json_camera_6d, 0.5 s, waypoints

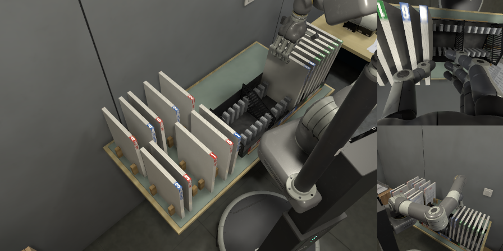R 420 -314 1328, -4 61 79, -73 52 -43, 20, tips 0 -23 176, 30 20 178, 0 20 178, -30 21 178. Base. Camera 1261, -2 -58 -82
{"arm": {"position": [0.420, -0.314, 1.328], "rotation": [0.677, 0.601, -0.425, -0.735, 0.521, -0.434], "gripper": 0.020, "thumb": [0.000, -0.023, 0.176], "index": [0.030, 0.020, 0.178], "middle": [0.000, 0.020, 0.178], "ring": [-0.030, 0.021, 0.178]}, "base": [0.000, 0.000, 0.000]}

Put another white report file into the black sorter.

{"arm": {"position": [0.237, -0.252, 1.274], "rotation": [0.678, 0.599, -0.426, -0.734, 0.520, -0.436], "gripper": 0.022, "thumb": [0.000, -0.024, 0.176], "index": [0.030, 0.021, 0.178], "middle": [0.000, 0.021, 0.178], "ring": [-0.030, 0.022, 0.178]}, "base": [0.000, 0.000, 0.000]}
